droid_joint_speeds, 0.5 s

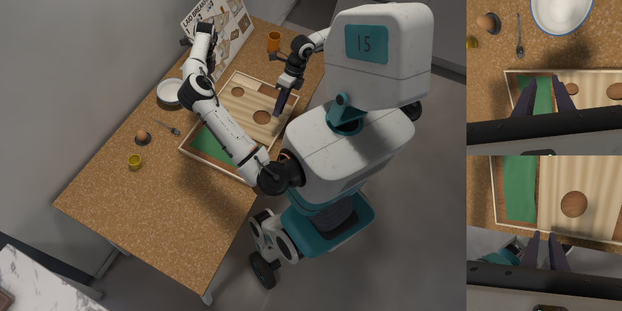R joints 112 30 -102 115 -61 65 -128, 333 -4 149, -15 32 -94, 42 -84 -35, 20. L joints 112 16 -123 59 -64 95 70, 550 213 138, -16 22 -96, 56 -78 -27, 34. Torso joints 324. Base. Camera -221 526 1116, 42 -26 -87, -50 -87 2

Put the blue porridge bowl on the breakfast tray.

[0.36, 0.35, -0.14, 0.22, -0.10, 0.46, 0.08, 0.85, 0.00, 0.55, 0.14, -0.03, 0.00, -0.40, -0.35, 0.73, 0.000, 0.000, 0.000, 0.000]
